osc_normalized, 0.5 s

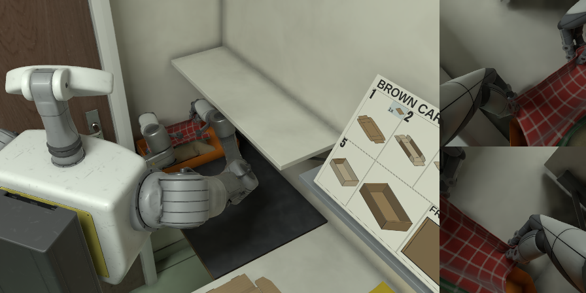R 823 60 99, 40 46 -80, 52 61 60, 0, tips 17 41 135, 26 54 136, 6 52 136, -11 51 131. L 674 178 107, 39 35 -85, -64 -57 -52, 0, tips 17 -42 135, 25 -53 135, 7 -53 136, -11 -51 132. Base. Camera -462 -523 1108, 72 27 -64, 34 -94 -1

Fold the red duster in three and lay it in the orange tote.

[-0.013, -0.015, -0.044, 0.000, 0.000, 0.000, 1.00, 0.000, 0.000, 0.000, 0.000, 0.000, 0.000, 0.000, 0.000, 0.000, 0.000, 0.000, 0.000, -0.017, -0.022, -0.042, -0.011, 0.009, 0.000, 1.00, 0.000, 0.000, 0.000, 0.000, 0.000, 0.000, 0.000, 0.000, 0.000, 0.000, 0.000, 0.000, 0.000, 0.000, 0.000]
